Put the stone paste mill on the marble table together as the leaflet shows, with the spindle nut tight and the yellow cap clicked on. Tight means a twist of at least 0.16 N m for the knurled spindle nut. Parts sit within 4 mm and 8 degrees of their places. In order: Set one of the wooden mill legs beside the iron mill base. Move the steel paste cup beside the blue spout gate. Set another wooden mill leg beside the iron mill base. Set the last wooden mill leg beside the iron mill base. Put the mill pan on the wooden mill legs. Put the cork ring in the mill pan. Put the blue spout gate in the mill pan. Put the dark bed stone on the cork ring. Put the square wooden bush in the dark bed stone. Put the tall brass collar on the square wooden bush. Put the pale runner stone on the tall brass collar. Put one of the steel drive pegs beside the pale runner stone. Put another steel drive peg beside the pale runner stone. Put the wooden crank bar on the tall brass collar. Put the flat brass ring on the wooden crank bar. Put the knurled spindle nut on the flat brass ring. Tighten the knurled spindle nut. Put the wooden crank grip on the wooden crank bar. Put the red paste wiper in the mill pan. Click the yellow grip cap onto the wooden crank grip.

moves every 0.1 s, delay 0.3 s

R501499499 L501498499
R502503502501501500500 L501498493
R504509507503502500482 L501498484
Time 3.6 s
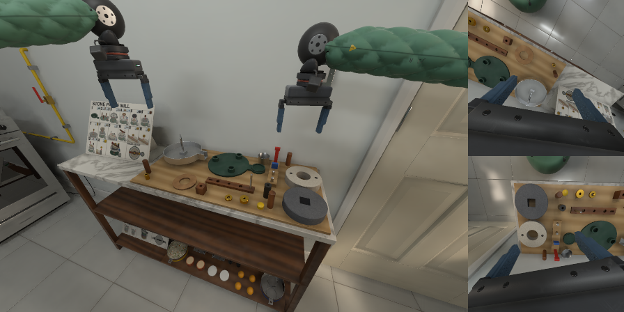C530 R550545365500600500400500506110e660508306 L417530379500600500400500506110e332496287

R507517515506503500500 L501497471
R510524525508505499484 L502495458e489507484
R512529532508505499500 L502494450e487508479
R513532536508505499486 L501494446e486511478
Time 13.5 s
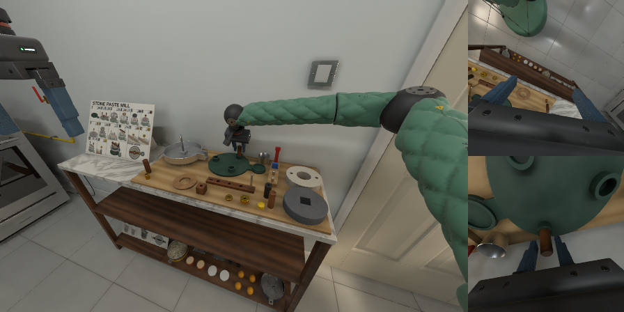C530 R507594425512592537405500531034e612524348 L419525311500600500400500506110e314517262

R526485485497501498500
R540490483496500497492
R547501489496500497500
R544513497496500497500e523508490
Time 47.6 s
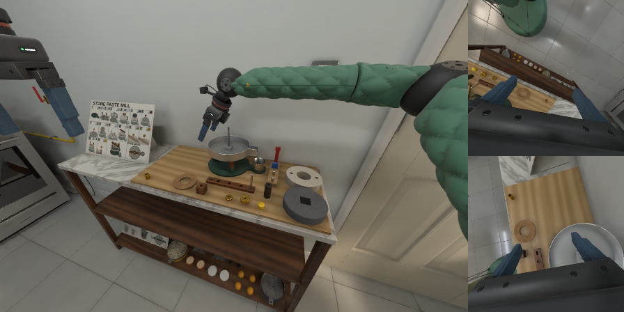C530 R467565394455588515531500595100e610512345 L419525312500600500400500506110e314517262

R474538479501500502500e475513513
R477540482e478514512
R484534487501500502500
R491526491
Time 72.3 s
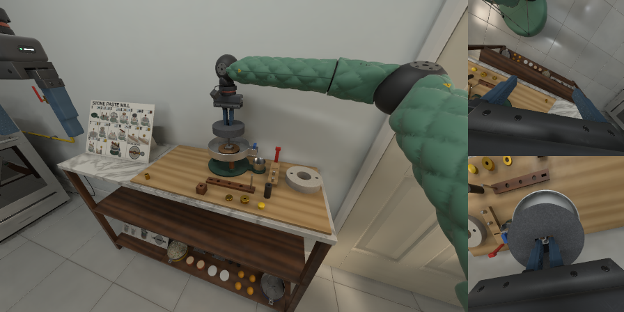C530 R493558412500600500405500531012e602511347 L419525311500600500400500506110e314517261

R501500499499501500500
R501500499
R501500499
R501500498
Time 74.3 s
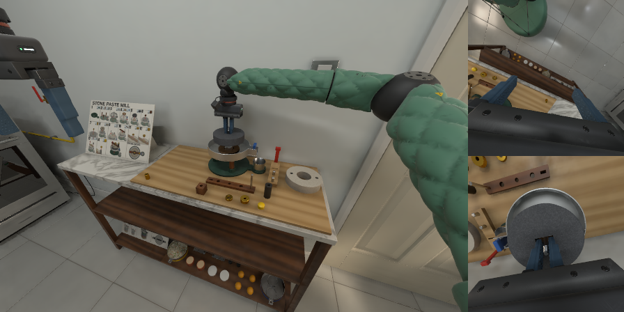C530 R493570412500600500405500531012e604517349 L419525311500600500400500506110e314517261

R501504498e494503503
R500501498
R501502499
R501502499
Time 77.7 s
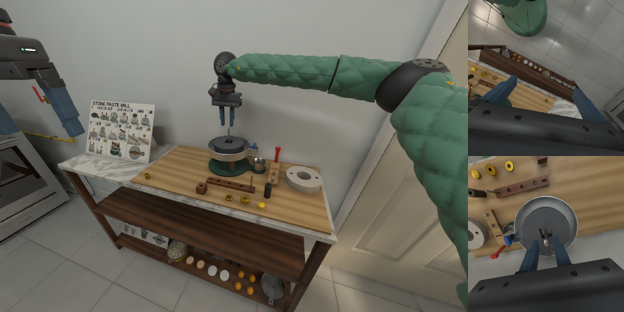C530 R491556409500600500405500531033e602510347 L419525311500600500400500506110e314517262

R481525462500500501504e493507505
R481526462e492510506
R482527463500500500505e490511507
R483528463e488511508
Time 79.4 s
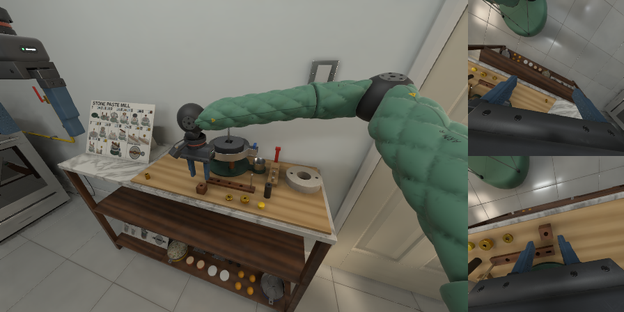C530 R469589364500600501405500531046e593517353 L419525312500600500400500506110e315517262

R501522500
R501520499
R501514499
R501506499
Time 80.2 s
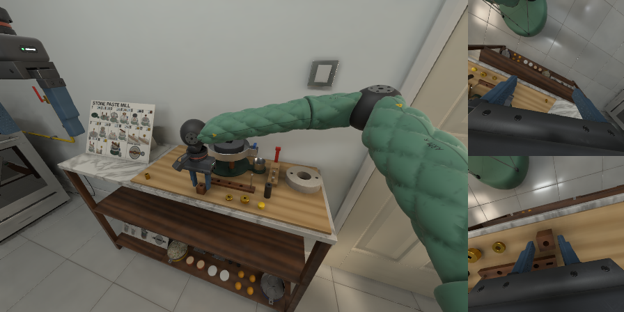C530 R469601364500600500405500531046e593524355 L419525311500600500400500506110e315517262

R501499499500500500460
R501498499500500500469
R501497499
R501490500
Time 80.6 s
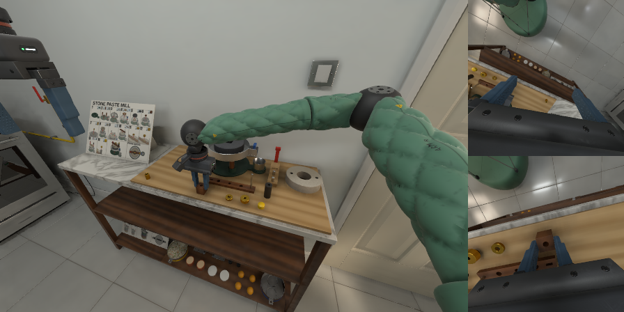C530 R469601364500600500405500531030e593525355 L419525312500600500400500506110e315517262

R502481502e498491498
R505469507
R508459512
R511455519
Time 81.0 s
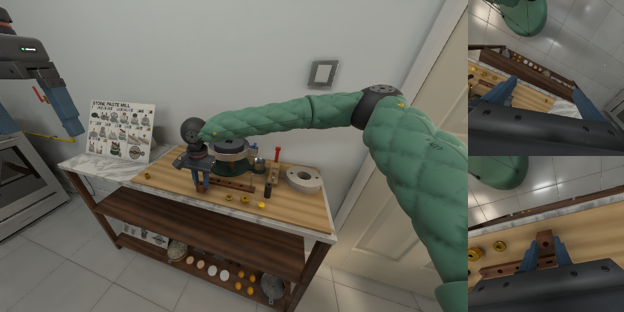C530 R469598365499600500405500531030e593522354 L419525311500600500400500506110e315517262

R514454524
R516457527e505486494
R516460529
R517459531
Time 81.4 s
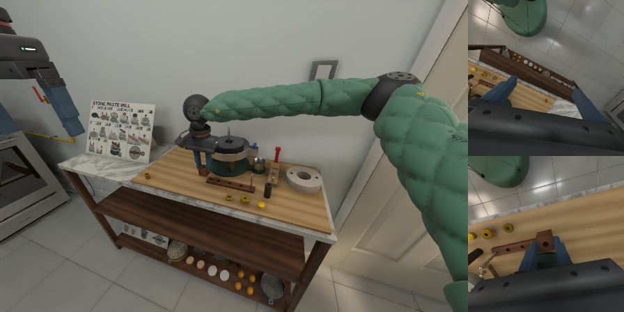C530 R472582371499600500405499531030e596517352 L419525312500600500400500506110e315517262

R518462533
R519465533
R520465535e497492498
R520467537e495494499
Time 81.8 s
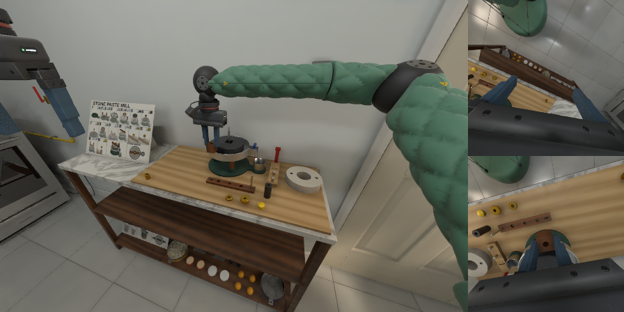C530 R480563387499600499405499531030e601510348 L419525312500600500400500506110e315517262

R520472536e493497501
R519481533e493500502
R516491527
R511502519
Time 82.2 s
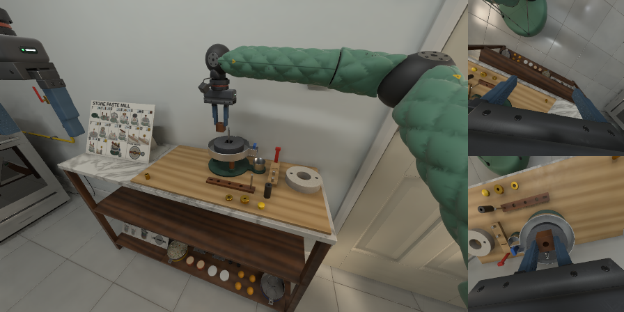C530 R487550401499600499405499531030e601507346 L419525311500600500400500506110e314517262

R506509510
R503507504
hold
hold
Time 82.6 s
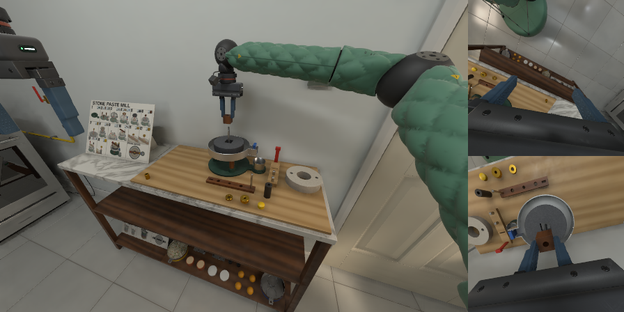C530 R493548412499600499405500531030e601507346 L419525311500600500400500506110e314517262

R501499498
R502501498
R502503499
R502504499
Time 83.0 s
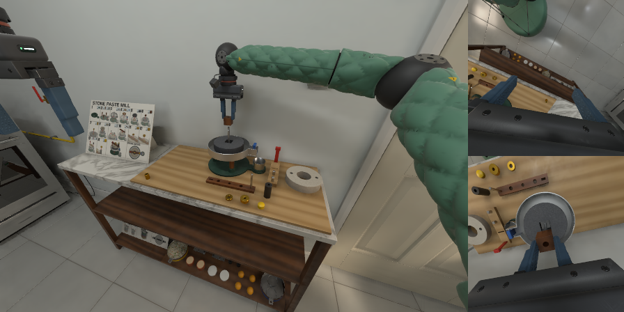C530 R493550413499600500405500531030e601508347 L419525311500600500400500506110e314517262

R501504499
R501504499
R501504498
R501504498
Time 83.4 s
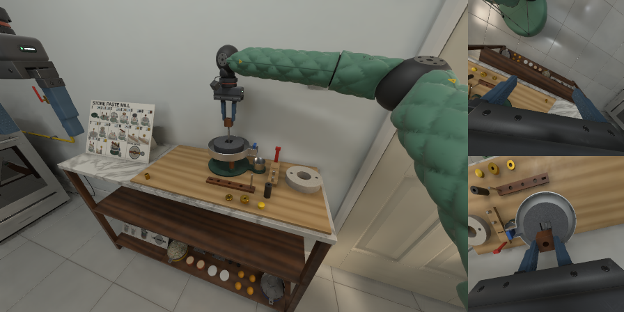C530 R494552413499600500405500531030e602509347 L419525311500600500400500506110e314517262

R501502499
R501500499
hold
hold
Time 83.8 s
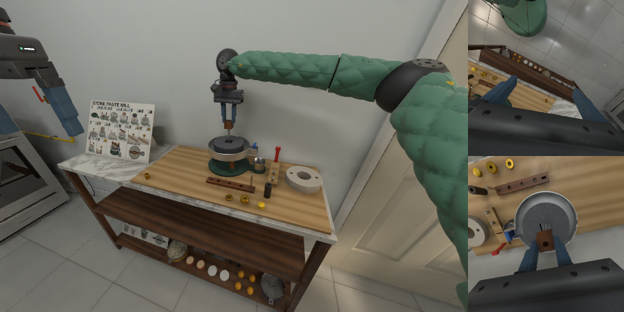C530 R494554413499600500405500531030e602510347 L419525311500600500400500506110e314517262

R501503499
R501508499
R501513499
R501516499501500500500
R501519499
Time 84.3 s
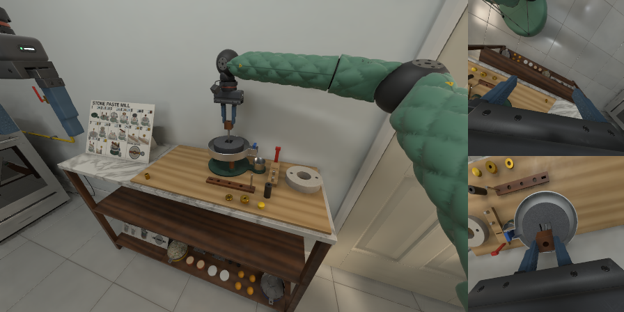C530 R494555413499600500405500531030e602511348 L419525311500600500400500506110e315517262

R501518499e496509505
R500515499
R501509499
R501505499
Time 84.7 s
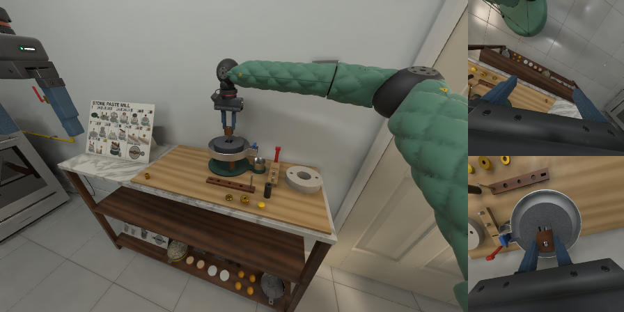C530 R493564413500600500405500531030e603515349 L419525311500600500400500506110e314517262

hold
hold
hold
R501501499500499500500
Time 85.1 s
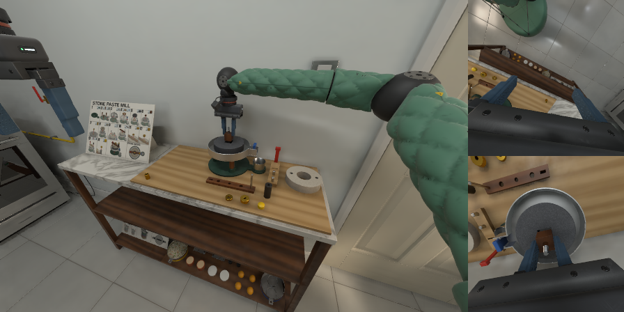C530 R493568413499600500405499531030e604516349 L419525311500600500400500506110e314517262

R501503499
R501504499499499500500
R501504499
R501504499
R501504498
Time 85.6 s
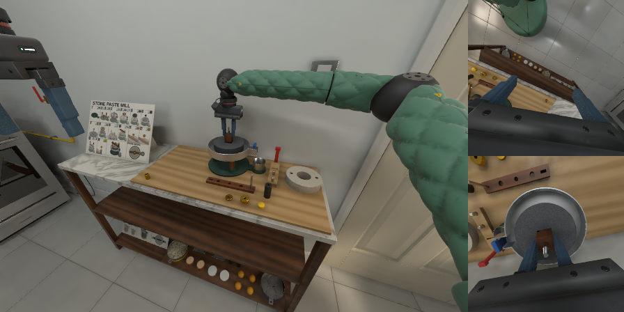C530 R493569413500600500405500530030e604517349 L419525311500600500400500506110e314517262

R501504498
R501504499
R501504499
R501504499
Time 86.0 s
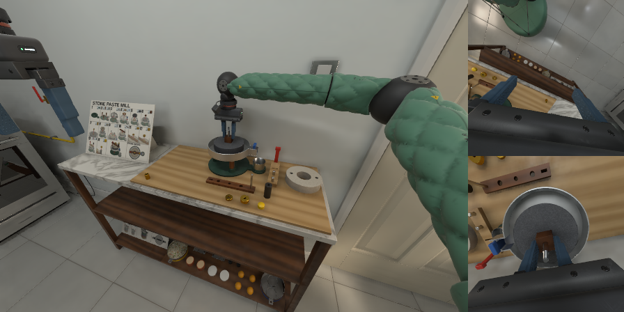C530 R493572413500600499405500530030e604519350 L419525311500600500400500506110e314517262

R501504499
R501504499
R501503499
R501502499
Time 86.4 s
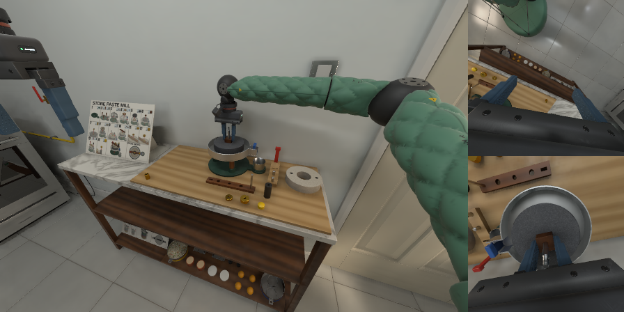C530 R493574413500600499405500530030e604520350 L419525311500600500400500506110e314517262

R501501499
hold
hold
R501499499
hold
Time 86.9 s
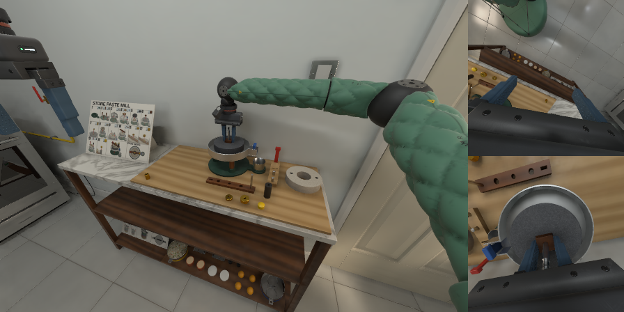C530 R494576413500600499405500530030e604521350 L419525311500600500400500506110e314517262

hold
hold
R501498499
hold
hold
hold
R501499499500500500510
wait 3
R501497499
R500490499
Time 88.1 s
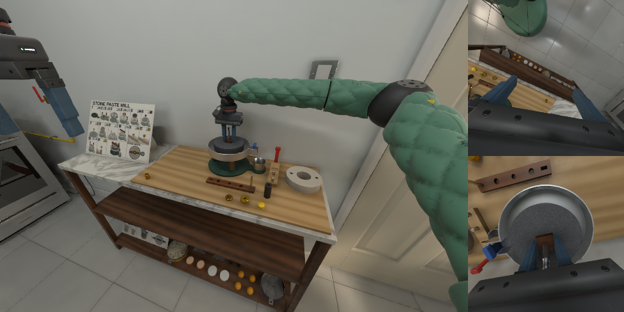C530 R494576413500600499405500530031e604521350 L419525311500600500400500506110e314517262

R500481498501500501500
R501468498
R501459499
R498462498
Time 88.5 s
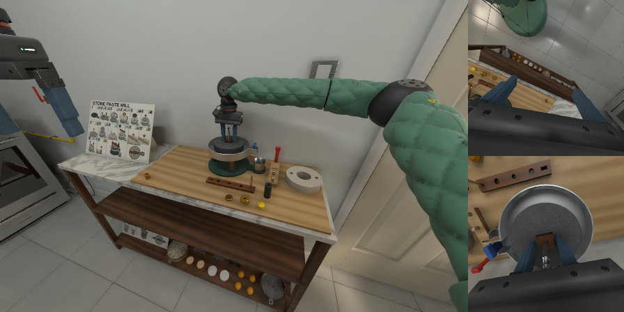C530 R493574413499600499405500530040e604519350 L419525311500600500400500506110e314517262

R494471497500501500500
R485479494500502500500e481489502
R475487491500503500500
R463497486500504500500
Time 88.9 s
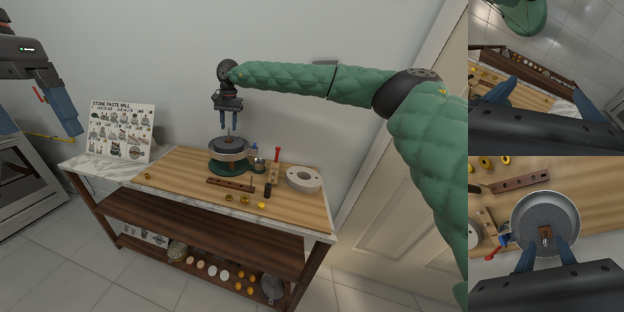C530 R493558412499600500405499530040e602513349 L419525311500600500400500506110e314517262

R456507484500504500500
R455513484500504500500
R455516484500504500497e462505509
R455519484500504500500
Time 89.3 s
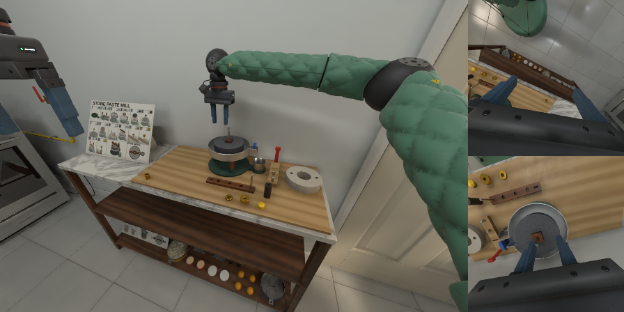C530 R479555408499600500406499535040e590510351 L419525311500600500400500506110e314517262

R456520484501503500500
R457521484501503501500
R457522484500504501500
R457523485500504500500
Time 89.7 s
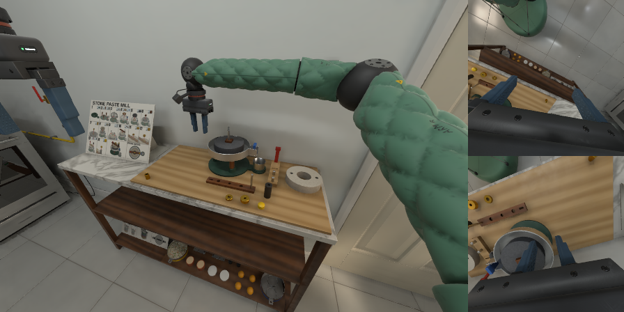C530 R462562402500600499408500540037e579511353 L419525311500600500400500506110e315517262

R458523485501503500500e457512504
R459523485501503500500e457513503
R458524485500503501500e456515502
R458525485500503501500e455517501
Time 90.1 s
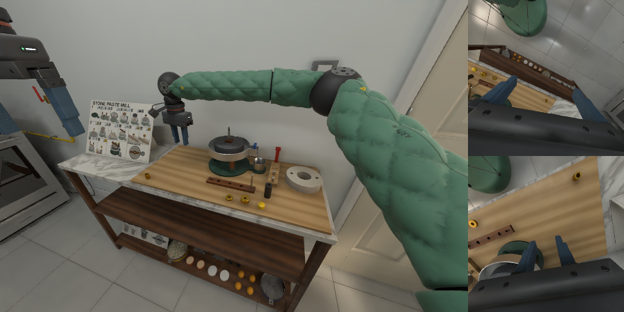C530 R442573396500600500411500545037e563515356 L419525311500600500400500506110e315516262

R459524485501504501500
R460523486501504500500
R465521487500503500500
R474516490500503501500
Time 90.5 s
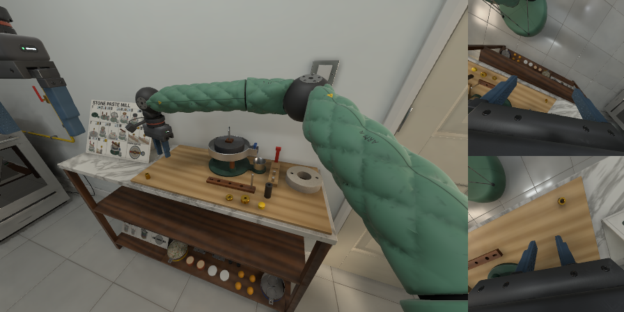C530 R424584390500600500413500549037e546519356 L420525311500600500400500506110e315516262

R484510493
R493503496501501500500
hold
hold
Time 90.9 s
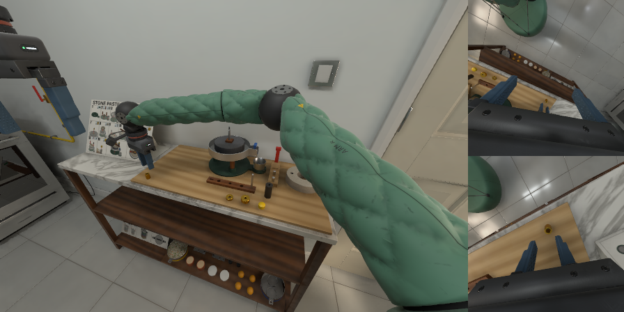C530 R408594384500600500416500554037e531525355 L420525311500600500400500506110e316516262

hold
R502504499
R502510499
R502516499499500500500
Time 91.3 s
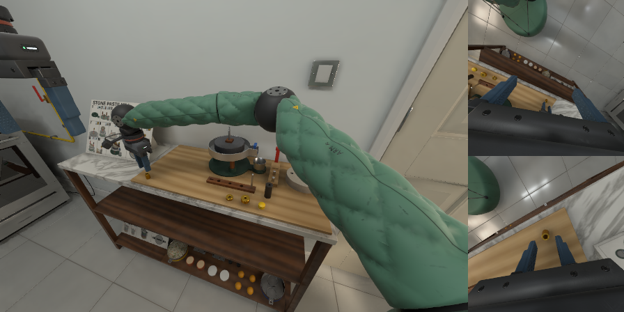C530 R406595384500600501416500554037e529525354 L420525311500600500400500506110e316516262

R501520499
R501518499
R501512499
R501505499
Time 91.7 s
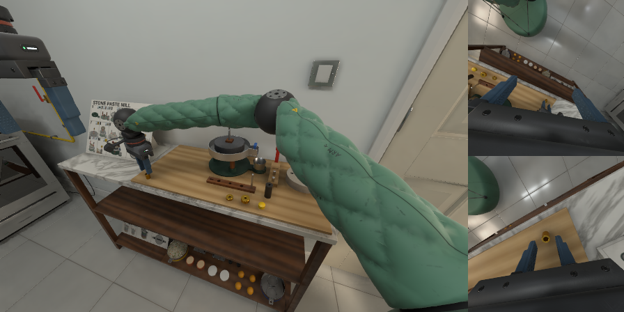C530 R407599384500600500416500554037e530528355 L420525311500600500400500506110e316516262

hold
R501498499
R501498499500500501463
hold
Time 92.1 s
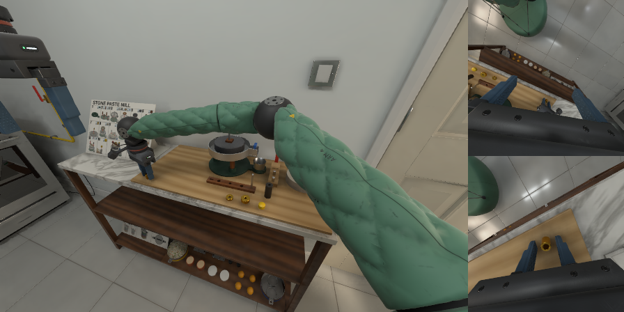C530 R407606384500600500416500554037e529531356 L420525311500600500400500506110e316516262

hold
hold
hold
hold
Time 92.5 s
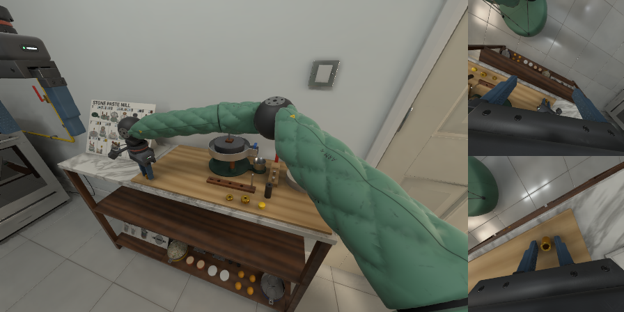C530 R407606384499600500416500554022e530531356 L420525311500600500400500506110e316516262

R502495499
R503490500
R509484502
R518478504
R528473508
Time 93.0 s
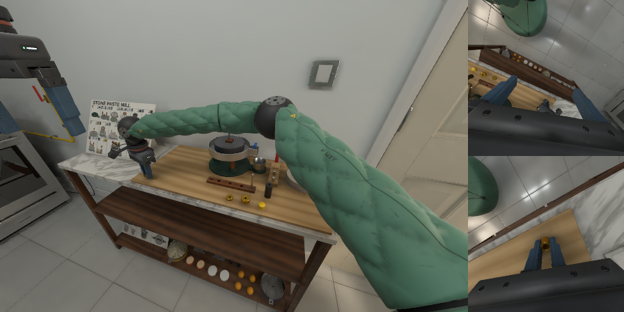C530 R407605384499600500416500554016e530531356 L420525311500600500400500506110e316516262

R538469511
R542467512e532484501
R543467512
R543468513500500499500
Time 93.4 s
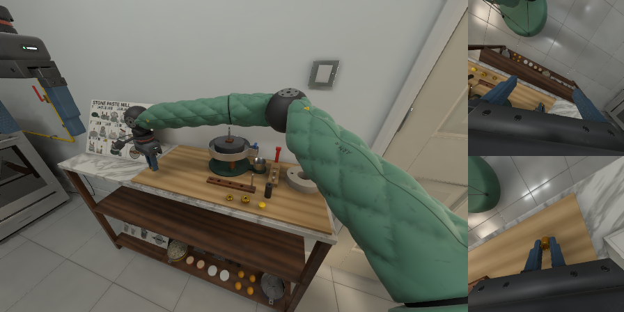C530 R416595387499600500416499554016e538526356 L420525311500600500400500506110e316516262

R543470513
R544470514
R546470514
R545471513
